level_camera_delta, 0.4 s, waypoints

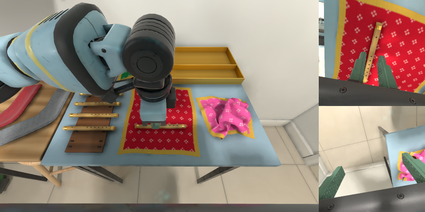R 364 197 91, 0 100 0, -100 0 0, 110. L -11 317 180, 1 100 1, 0 -1 100, 22. Base. Head 0 54. Camera 364, 0 81 58, 100 0 0

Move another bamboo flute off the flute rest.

R500500500 L373485495500501500506 B500500500
